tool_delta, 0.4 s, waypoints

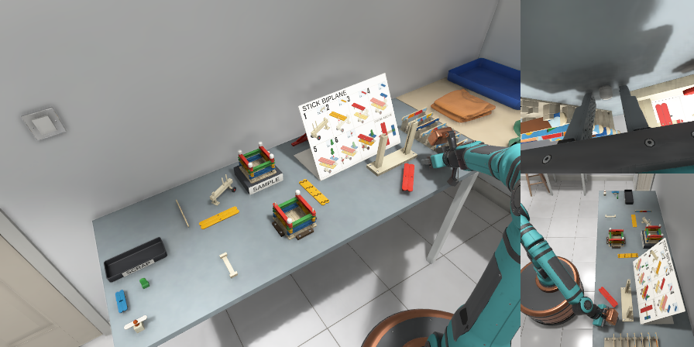R 587 884 976, -16 68 71, -97 0 -23, 32. Base. Camera 902, -6 67 74, 100 9 0

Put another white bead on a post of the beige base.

R500500500499500499469 B500500500
